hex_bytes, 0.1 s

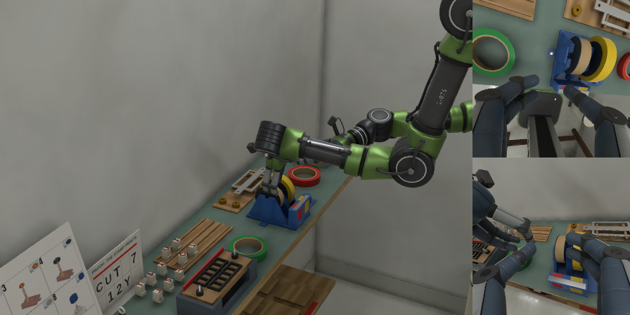R 175 861 1692, -91 40 10, 17 17 97, 39, tips 0 -29 145, 12 27 147, -12 27 147. L 92 906 1624, -4 96 27, 40 -23 89, 32, tips 0 25 146, 12 -24 146, -12 -24 146. Base. Camera 1074, -1 45 89, 100 2 0

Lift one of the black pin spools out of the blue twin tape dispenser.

81B7D58327FC8157F1AF980080080080080080080080080087C8C08547D27A3842BE5800800800800800800800800800800800800
